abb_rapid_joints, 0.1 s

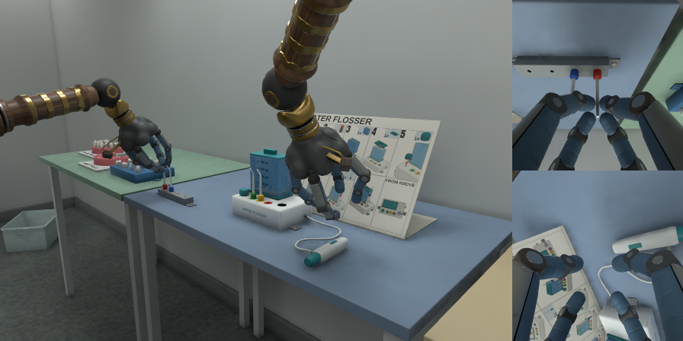R joints 53 75 -132 99 22 -48 -26, 700 -318 113, 52 -6 -85, -33 90 -27, 60, tips 0 -40 179, 40 0 179, 0 40 179, -40 0 178. L joints 1 -8 8 107 6 -65 -53, 630 313 105, 56 2 -83, -60 70 -39, 15, tips 0 17 179, 18 0 179, 0 -17 179, -18 0 179. Torso joints 584. Base. Camera 33 -781 365, 66 71 -23, 73 -68 -1
T_ROB_R: MoveAbsJ [52.8,74.7,-132.0,98.8,22.1,-48.2,-26.3], vmax, fine, tool0;
T_ROB_R: g_MoveTo 60.0;
T_ROB_R: Set_thumb [0.0,-39.8,178.5];
T_ROB_R: Set_index [39.6,0.3,178.7];
T_ROB_R: Set_middle [0.3,39.8,178.7];
T_ROB_R: Set_ring [-39.5,0.2,178.5];
T_ROB_L: MoveAbsJ [1.3,-7.9,7.7,107.3,5.5,-65.5,-53.5], vmax, fine, tool0;
T_ROB_L: g_MoveTo 15.1;
T_ROB_L: Set_thumb [0.0,17.3,179.3];
T_ROB_L: Set_index [17.6,-0.4,179.1];
T_ROB_L: Set_middle [0.2,-17.4,179.2];
T_ROB_L: Set_ring [-17.8,-0.2,179.3];
Set_torso [583.7];
Set_base [0.0,0.0,0.0];

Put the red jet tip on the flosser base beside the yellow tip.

T_ROB_R: g_MoveTo 59.9;
T_ROB_R: Set_thumb [0.0,-39.7,178.3];
T_ROB_R: Set_index [39.7,0.3,178.7];
T_ROB_R: Set_middle [0.3,39.3,178.6];
T_ROB_R: Set_ring [-39.6,0.2,178.4];
T_ROB_L: g_MoveTo 3.6;
T_ROB_L: Set_thumb [0.0,11.3,179.3];
T_ROB_L: Set_index [11.6,-0.3,179.1];
T_ROB_L: Set_middle [0.2,-11.4,179.2];
T_ROB_L: Set_ring [-11.8,-0.2,179.3];
Set_base [-0.1,-0.1,0.0];
